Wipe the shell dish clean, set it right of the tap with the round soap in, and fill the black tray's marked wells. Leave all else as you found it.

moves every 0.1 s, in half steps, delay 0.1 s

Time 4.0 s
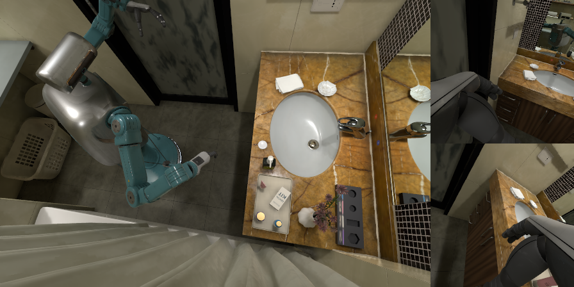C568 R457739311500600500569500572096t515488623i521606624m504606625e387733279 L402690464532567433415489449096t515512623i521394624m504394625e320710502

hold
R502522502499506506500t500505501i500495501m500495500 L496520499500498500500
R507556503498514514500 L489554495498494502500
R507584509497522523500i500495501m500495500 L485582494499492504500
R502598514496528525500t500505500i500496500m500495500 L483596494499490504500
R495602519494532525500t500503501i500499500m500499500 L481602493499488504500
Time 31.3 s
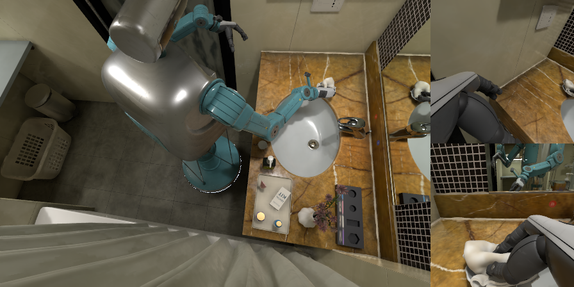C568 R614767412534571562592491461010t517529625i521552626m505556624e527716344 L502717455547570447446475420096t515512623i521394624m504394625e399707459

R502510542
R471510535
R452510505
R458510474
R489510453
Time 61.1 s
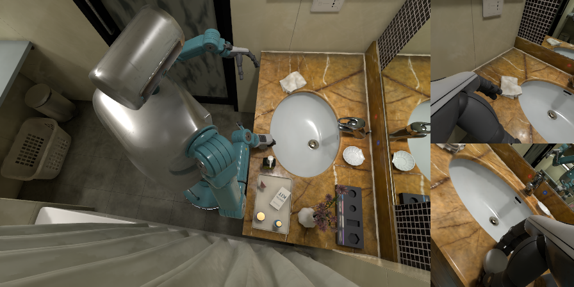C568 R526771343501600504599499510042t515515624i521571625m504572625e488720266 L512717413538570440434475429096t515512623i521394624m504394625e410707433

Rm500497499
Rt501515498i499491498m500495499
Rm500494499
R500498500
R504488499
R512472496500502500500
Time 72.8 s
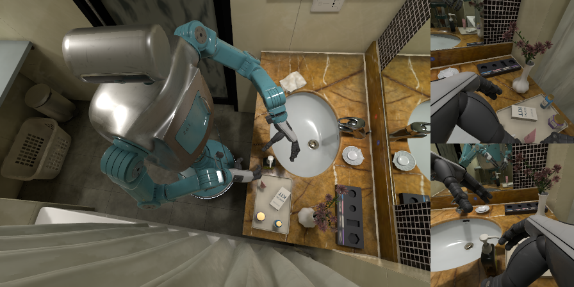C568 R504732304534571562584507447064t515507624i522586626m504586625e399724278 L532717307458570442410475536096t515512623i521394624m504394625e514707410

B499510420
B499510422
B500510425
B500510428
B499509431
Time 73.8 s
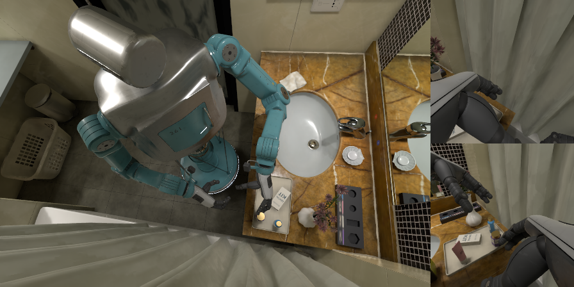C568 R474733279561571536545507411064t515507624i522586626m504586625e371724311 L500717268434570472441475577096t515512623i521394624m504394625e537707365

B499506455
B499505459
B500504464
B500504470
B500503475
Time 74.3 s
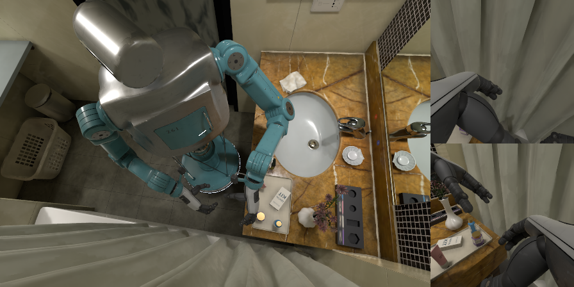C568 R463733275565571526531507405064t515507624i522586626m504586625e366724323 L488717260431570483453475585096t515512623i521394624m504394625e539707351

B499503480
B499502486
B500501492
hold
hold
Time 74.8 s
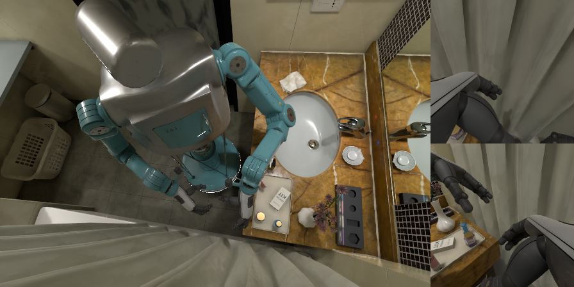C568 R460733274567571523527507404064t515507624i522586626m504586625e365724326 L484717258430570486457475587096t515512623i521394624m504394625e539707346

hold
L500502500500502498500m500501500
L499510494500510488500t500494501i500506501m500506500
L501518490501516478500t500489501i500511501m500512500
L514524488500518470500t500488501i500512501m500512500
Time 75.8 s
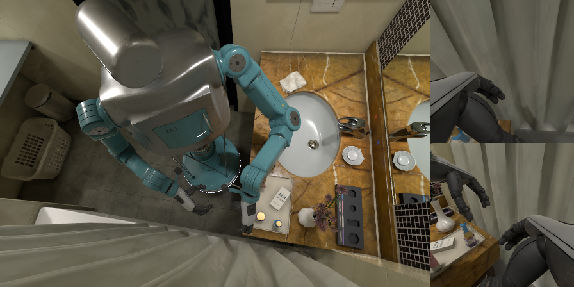C568 R460733275566571523527507404064t515507624i522586626m504586625e366724326 L493727255462592497471491595074t515497625i521409626m504407625e541701339

L527520490499516466500t500488500i500506500m500504500
L525520492501516465500t500499500i500501500m500502500
L521520493499516464500t500495500i500504500m500503500
L521520493499516464500t500505500i500498500m499500500
L523520493499516464500m500499500
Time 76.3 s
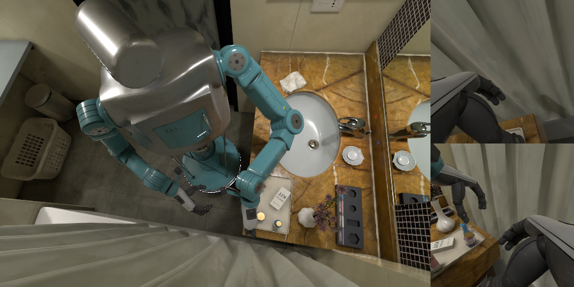C568 R460733275566571523527507404064t515507624i522586626m504586625e366724326 L500733253494600500484499599066t515492625i521412626m504410625e542697335

L523520491499516466500m500499500
L523522493499516466500
L523522493499516464500
L525522492499516464500
L525526492499516466500
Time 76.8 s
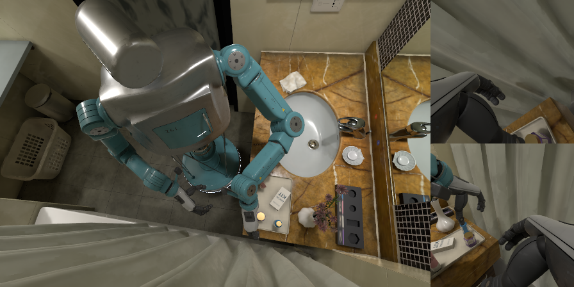C568 R460733275566571523527507404064t515507624i522586626m504586625e366724326 L508738250526597498499503600071t515496625i521410626m504409625e541696333

L527528492499516466500e501492494
L531528491499516464500
L535530491499516464500
L533532491499516466500
L529528494500512470500
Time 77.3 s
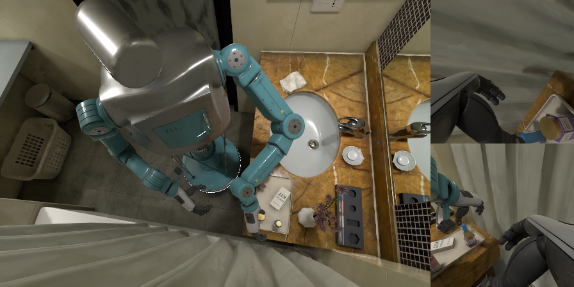C568 R460733275566571523527507404064t515507624i522586626m504586625e366724326 L518746248555583491514501599071t515496625i521410626m504409625e541695332

L523522495499510476500
L514514496500506488500
L506506499
L502500500500500500500
hold
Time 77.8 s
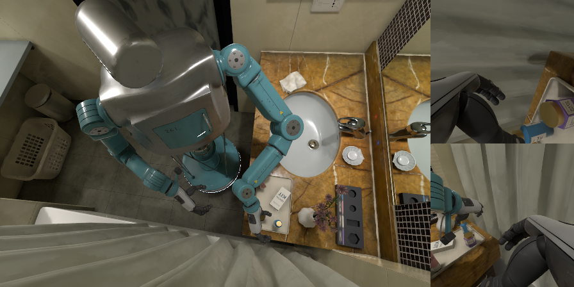C568 R460733275566571523527507404064t515507624i522586626m504586625e365724326 L521749247563577488519500598071t515496625i521410626m504409625e541695332

L502502502t500499500i500501500m500503500
L517518504500498500500t500497500i500503500m500505500
L531534506500496500500m500505500
L535542505498496500500t500497500i500503500m500505500
L533542503t500497500i500503500m500505500
L529540502500498498500t500497500i500503500m500505500
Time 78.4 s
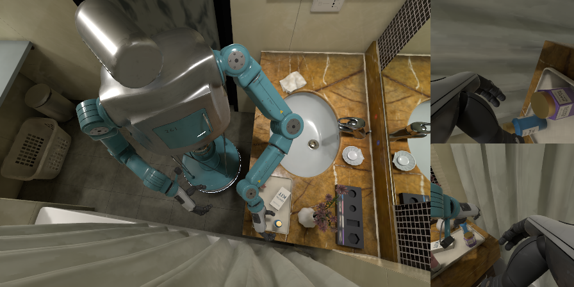C568 R460733275566571523527507404064t515507624i522586626m504586625e365724326 L527756248563577489517500599064t515493625i521413626m504415625e541698335

L524536501t500497500i500504500m500505500
L518530499500500500500t500497500i500504500m500505500
L512524498t500496500i500504500m500505500
L506514499i500504500m500505500e502498498
L502504500t500496500i500505500m500505500
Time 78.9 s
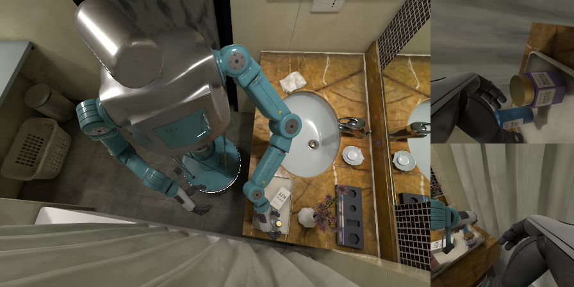C568 R460733275566571523527507404064t515507624i522586626m504586625e366724326 L533764248564576490516500599052t516488625i521419626m504423625e540699335

Lt500496500i500505500m500505500
Lt500496500i500505500m500505500
Lt500495500i500506500m500505500
Lt500495500i500506500m500505500
Lt500495500i500506500m500505500
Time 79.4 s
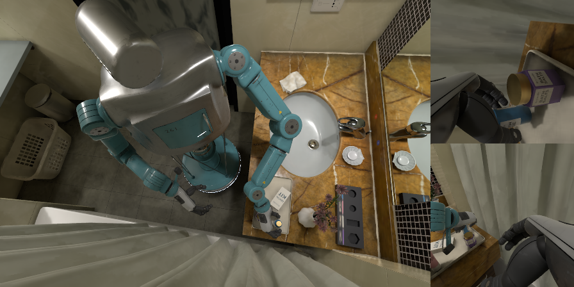C568 R460733275566571523527507404064t515507624i522586626m504586625e366724326 L533764248564576489516500599039t516482625i521427626m504431625e540699335

Lt500495500i500506500m500505500
Lt499495500i500506500m500505500
Lt499494500i500507500m500505500
Lt500499500i500504500m500505500
Lt500493499i500505499m500502499
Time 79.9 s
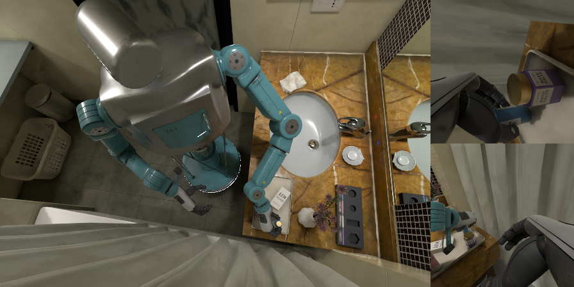C568 R460733275566571523527507404064t515507624i522586626m504586625e366724326 L533764248564576489516500599026t515477625i521435626m504438626e540699335

Lt502483496i500510497m500504498
Lt502473491i499515494m500506496
L500498500t503471490i499517493m500508496
L503486504t503472491i499519493m501509496
L505470509498498502500i499520493
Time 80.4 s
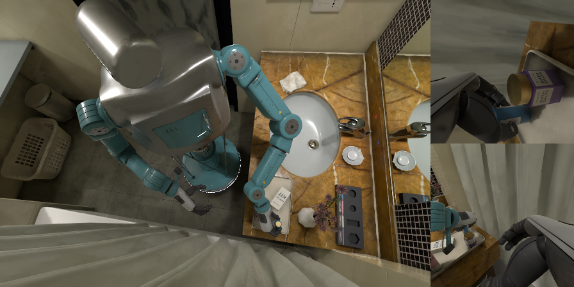C568 R460733275566571523527507404064t515507624i522586626m504586625e366724326 L533763248564576489516500599022t515474624i521435626m504438625e541698335

L510456529497498508500
L520452552498498512500
L529458577496496517500
L535468592495496521500
L537480600495496523500
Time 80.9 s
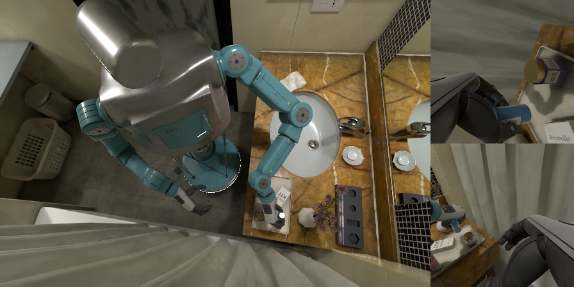C568 R460733274567571523527507404064t515507624i522586626m504586625e365724326 L537753260556582488514505599023t516474624i520435626m505439625e555693351

L539488601493498523500e555452603
L545492601495498521500
L552494596497496521500
L565496584496494517500
L579498569497494510500
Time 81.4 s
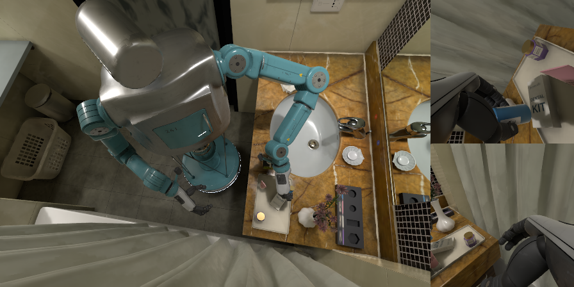C568 R460733275567571523527507404064t515507624i522586626m504586625e366724326 L549750286539591485509512599023t516474624i520435626m505439625e567678377

L591500545501494504500
L601502526504492497500
L604502503505492491500
L603500487506492487500
L601502473508492483500
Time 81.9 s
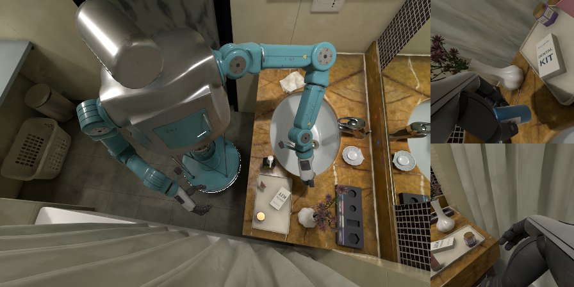C568 R460733275566571523527507404064t515507624i522586626m504586625e366724326 L574750294541591489503510599023t516474624i520435626m505439625e568670383

L598504466507492481500
L598506462507492481500e497520452
L598508462507492481500e496518444
L595512460507492479500
L592516463507490479500
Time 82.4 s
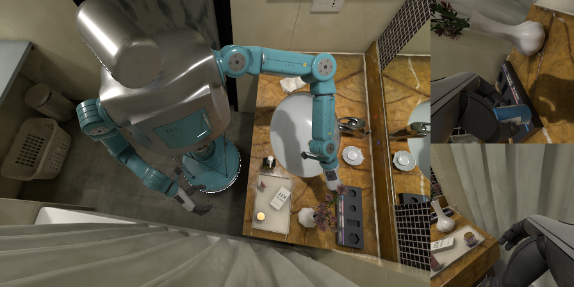C568 R460732275566571523527507404064t515507624i522586626m504586625e366724326 L601752285555583499497504600023t516474624i520435626m505439625e567676370

L574524469506490483500t501473491i500520493m500509497
L553526478505490489500
L527518488503494493500
L507506495
hold
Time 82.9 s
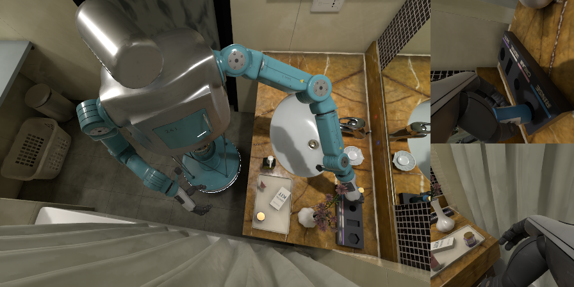C568 R460733274566571523527507404064t515507624i522586626m504586625e366724326 L616756279564577507490500599022t515474624i521435626m504439625e564681359

hold
hold
L501504496504500501500
L501504492507500503500
L501506494
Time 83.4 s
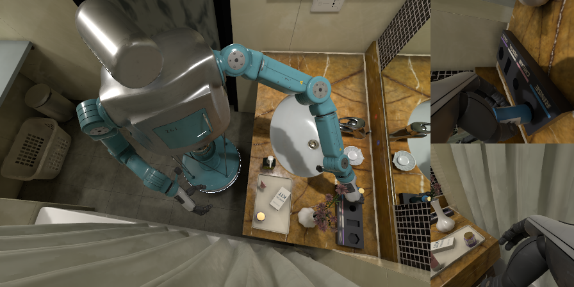C568 R460733275566571523527507404064t515507624i522586626m504586625e366724326 L616757278563577508490498599022t515474624i521435626m504439625e563681357

L500508498
L500510500
L500506500
L500506500
L500506500
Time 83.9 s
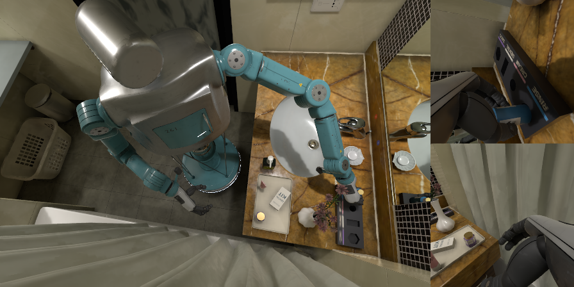C568 R460733275566571523527507404064t515507624i522586626m504586625e366724326 L616759278563577509490497599022t515474624i521435626m504439625e562682355

L500508500
L500510500t504473491
L500510500
L500510500
L500510502
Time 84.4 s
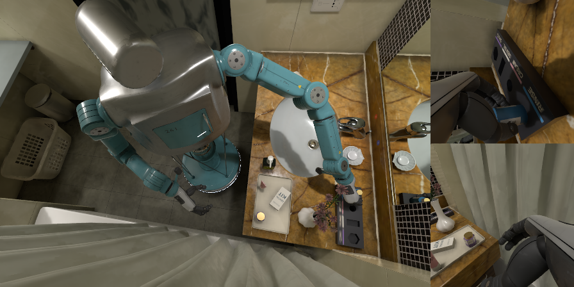C568 R460733275566571523527507404064t515507624i522586626m504586625e366724326 L616761278563577509490497599022t516475624i521435626m504439625e561684354

L498510500
L498510500
L500510500
hold
hold
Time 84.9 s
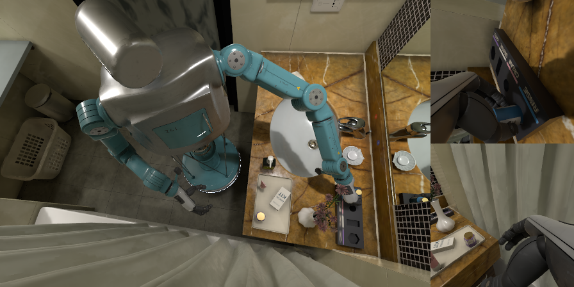C568 R460732275567571523527507404064t515507624i522586626m504586625e366724326 L616763278563577509490497599022t516475624i521435626m504439625e560685353

hold
Lt501486496i500510497m500504498
L498504500t501500500i500500501m500501500
Lt500501500i500499500m500499500
Lt500501500i500498500m500498500
Lt500501500i500498499m500497500
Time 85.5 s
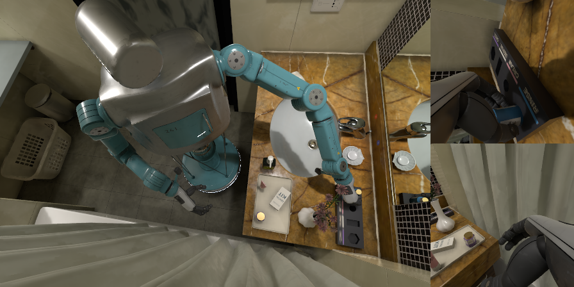C568 R460733275566571523527507404064t515507624i522586626m504586625e366724326 L616763278563577509490497599026t515477625i521434626m504438626e560685353

L500500500500500502500t500502500i500497500m500497500
L498496500497496505500t500507500i500492500m500489500
L498488498493492507500t500511500i500488500m500484500
L496482499488488512500t500514500i500485500m500484500
L494478499484486516500t500516500i500483500m500482500
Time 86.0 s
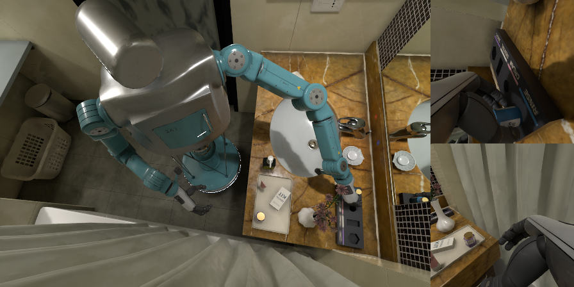C568 R460733275566571523527507404064t515507624i522586626m504586625e366724326 L616762278559580508486500599047t515486625i521423626m504424626e561684355

L488480500481484521500t500514500i500485500m500484500
L486480498479482523500t500508500
L483486496477482525500
L481490497475484526500
L479494497475486524500
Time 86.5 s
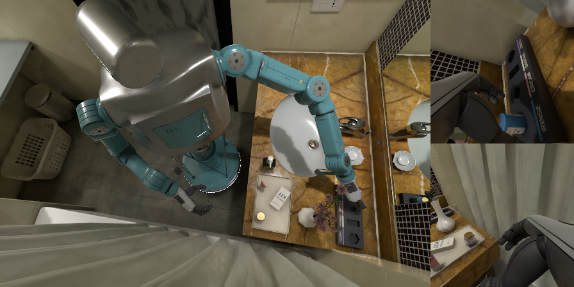C568 R460733275566571523527507404064t515507624i522586626m504586625e366724326 L611758277541591500470514594079t515501625i521406626m504406626e563683361

L477498497477486524500
L475504496477488525500
L475506496475488526500
L473510496473488526500
L471512496473488526500
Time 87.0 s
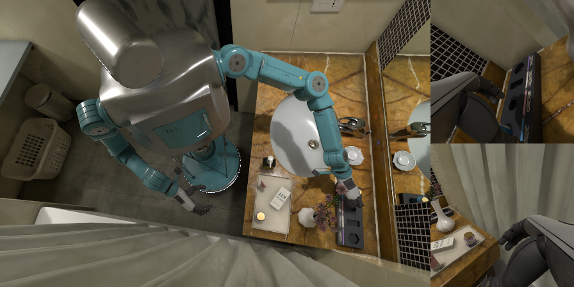C568 R460733275566571523527507404064t515507624i522586626m504586625e366724326 L604758275520596483454525585080t515501625i521406626m504406626e563686366

L467514495475488526500
L465512495475488526500
L461510497477486524500
L458508500477484524500e478534527
L452504503479482525500e472536532
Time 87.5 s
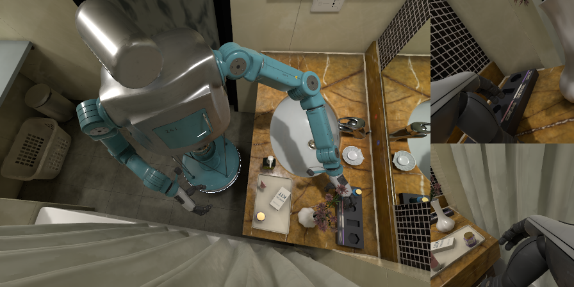C568 R460733275566571523527507404064t515507624i522586626m504586625e366724326 L594761274501593463438530572080t515501625i521406626m504406626e558694372

L444498506481480525500e467542539
L433488512487476524500e462542546
L426476517493472521500
L416464522499470520500
L409460525501470518500
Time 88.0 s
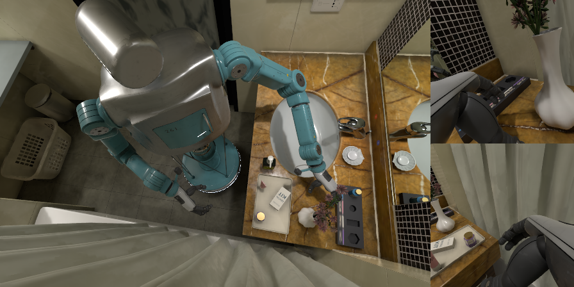C568 R460732275566571523527507404064t515507624i522586626m504586625e366724326 L577757276491587451418522553080t515501625i521406626m504406626e548704384

L402460522499470518500
L400462519495470521500e450536517
L401466516491474523500e445536512
L405472512487476522500e437540509
L418480508487480520500
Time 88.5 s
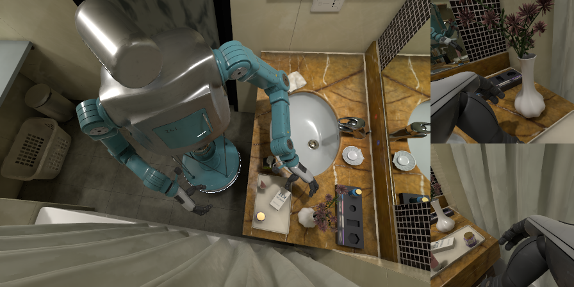C568 R460733275566571523527507404064t515507624i522586626m504586625e366724326 L551747282489582444404507528080t515501625i521406626m504406626e533714389

L436484505488486516500
L464492503493492509500
L488498500
hold
hold
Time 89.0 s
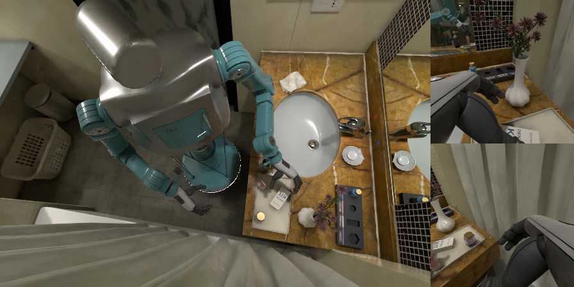C568 R460733275566571523527507404064t515507624i522586626m504586625e366724326 L540744283488577437402499518080t515501625i521406626m504406626e526718390

B500500499
B498503491
B495509475
B492516458
B489521446
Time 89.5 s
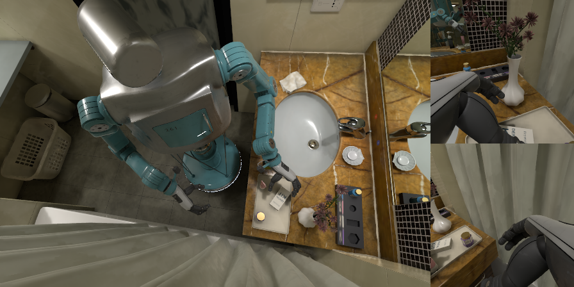C568 R456733276568571519520507402064t515507624i522586626m504586625e366724334 L537744278483577438403499526080t515501625i521406626m504406626e531718386

B488524438
B488524435
B488523438
B490520447
B492515459
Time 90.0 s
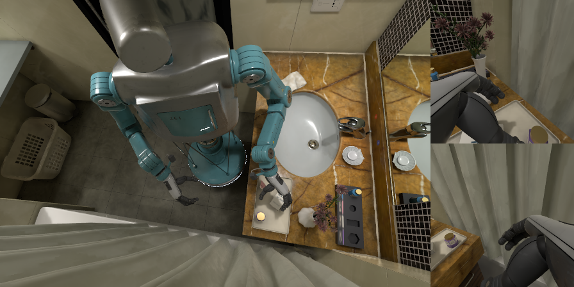C568 R447732284570571502497507400064t515507624i522586626m504586625e372724361 L525744267469577444412499547080t515501625i521406626m504406626e544718374

B495509475
hold
hold
L492528489500502500500m500501500 B500500500
L487554482500504500500t500497500i500503500m500504500
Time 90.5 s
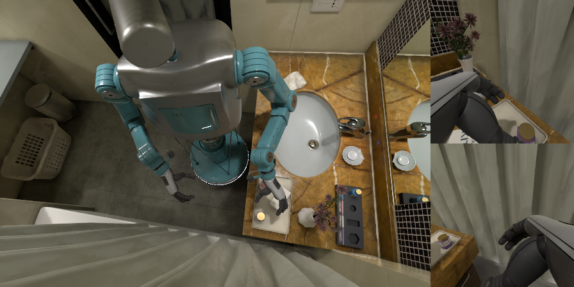C568 R445733285570571499492507401064t515507624i522586626m504586625e373724366 L522746265466577446414499552080t515501625i521406626m504406626e545718371

L484566476498504500500
L482564472498504500500t500497500i500503500m500505500
L482556474t500497500i500503500m500505500e479510479
L487544478t500497500i500503500m500505500
L489534481t500497500i500503500m500505500
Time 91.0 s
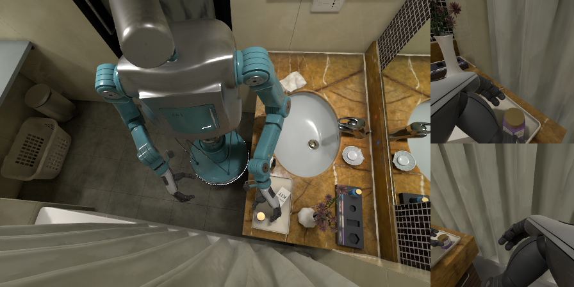C568 R445733285570571499492507401064t515507624i522586626m504586625e374724366 L518761258465577446416500554069t515496625i521411626m504413626e539721366

L490524483t500497500i500503500m500505500
Lt500497500i500503500m500505500
L498504498t500497500i500503500m500505500
Lt500497500i500504500m500506500
Lt500497500m500506500
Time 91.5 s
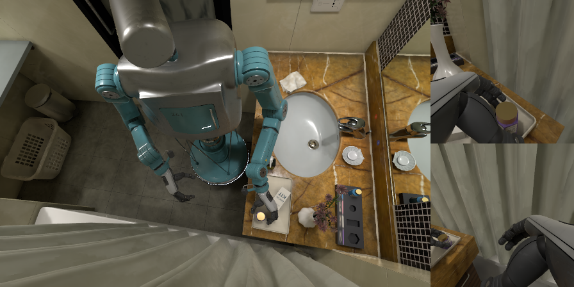C568 R445732285570571499492507401064t515507624i522586626m504586625e374724366 L516765256465577446416500554059t515492625i521415626m504421626e537722364

Lt500497500i500504500m500506500
Lt500496500i500504500m500506500
Lt500496500i500504500m500506500
Lt500496500i500505500m500506500
Lt500495500i500505500m500506500
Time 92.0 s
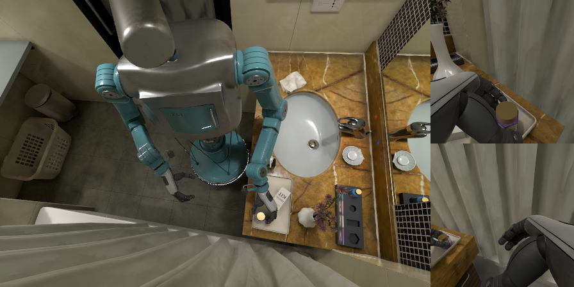C568 R445733285570571499492507401064t515507624i522586626m504586625e374724366 L516765256465577446416500554046t515487625i521422626m504430626e537722364

Li500506500m500506500
Lt500495500i500506500m500506500
Lt500499500i500507500m500501500
Li500507500m500500499
Li500507500
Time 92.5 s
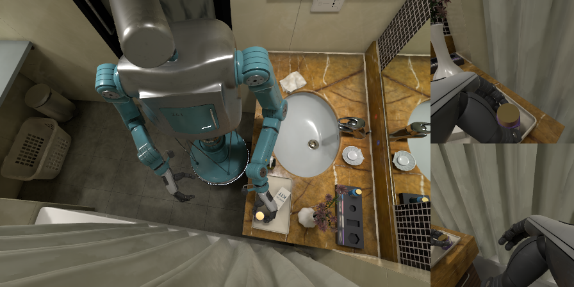C568 R445733285570571499492507401064t515507624i522586626m504586625e374724366 L516765256465577446416500554037t515485625i521431626m504434626e537722364

Li500507499
Lt500494499i500503499m500502499
Lt501483497i500508497m500505498
Lt502473494i499514495m500508497
Lt502471493i499517494m501510497
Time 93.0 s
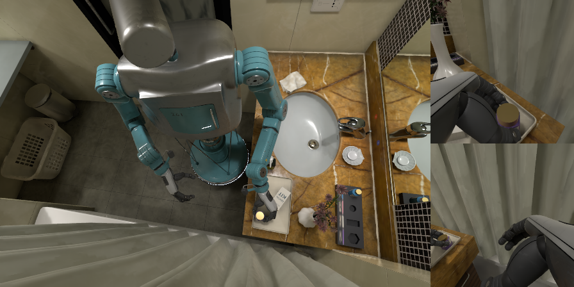C568 R445733285570571499492507401064t515507624i522586626m504586625e374724366 L516765256465577446416500554033t515482624i521434625m504434625e537722364

L500496500
L502480500i499518494
L502460500m500510496
L504436497500502498500t503472493
L505418495e528488486
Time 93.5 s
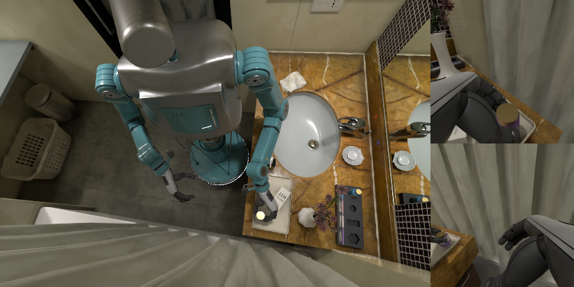C568 R445733285570571499492507401064t515507624i522586626m504586625e374724366 L517757256465577446416500554032t515482624i520435625m504435625e539722364

L509402493500502500500e535484477
L513394492502504502500e536482471
L519390489502506502500e537478462
L524392486502506502500e540474458
L530394482500508502500e542470452
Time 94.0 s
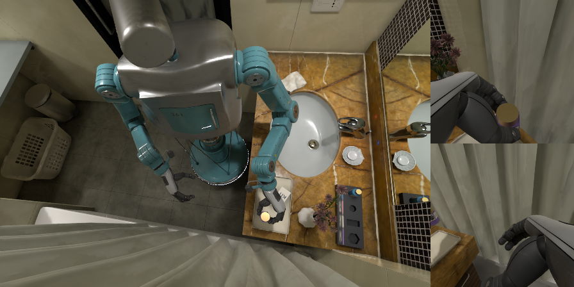C568 R445732285570571499492507401064t515507624i522586626m504586625e374724367 L521729253463577448418499557032t515482624i520435625m504435625e548716355

L535396479502508502500e541466450
L541400476502510502500e541458448
L547400473502510502500e541452448
L552404470502512502500
L556408468502514502500
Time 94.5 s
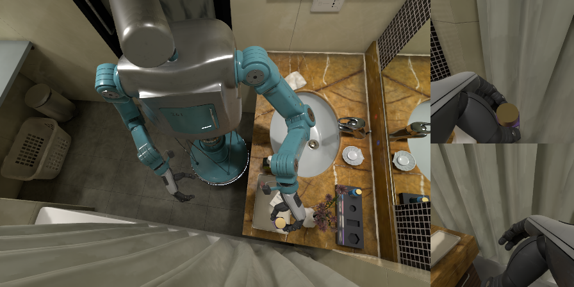C568 R445733285570571499492507401064t515507624i522586626m504586625e374724367 L532703247457577453424496565032t515482624i520435625m504435625e559705342

L562412465503514504500
L568416466503512504500
L578426467502510502500
L586438467500510500500
L597460470500506500500
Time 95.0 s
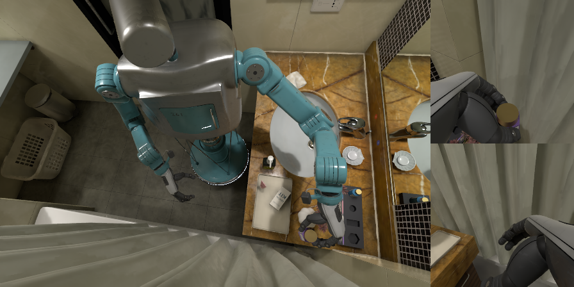C568 R445733285570571499492507401064t515507624i522586626m504586625e374724367 L551682238450577461432493573032t515482624i520435625m504435625e567690331

L602484475500502500500
L603512483498498498500
L600536492496494499500
L593558499495492497500
L587570504495490497500
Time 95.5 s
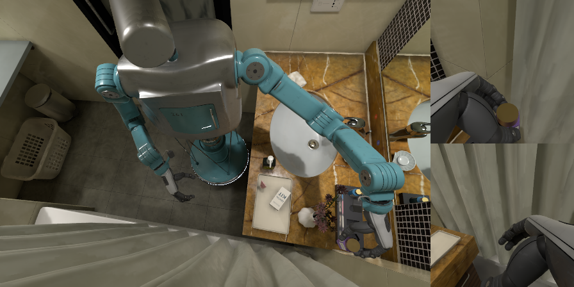C568 R445733285570571499492507401064t515507624i522586626m504586625e374724367 L577687234451577459431495572032t515482624i520435625m504435625e571686333

L585572504495488497500
L587570504497488496500
L591562501497490496500
L593550499495490497500
L584526496497492496500
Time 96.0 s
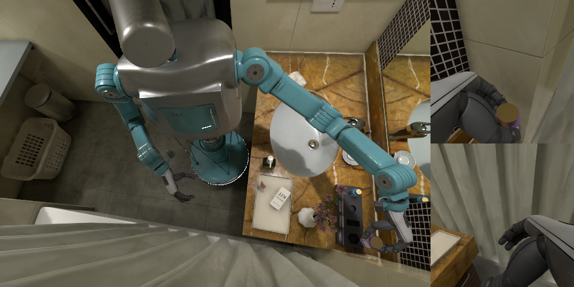C568 R445733285570571499492507401064t515507624i522586626m504586625e374724367 L601703234457576452424499565032t515482624i520435625m504435625e571687336

L570504494
L542494494
L514496496
L502498500
hold
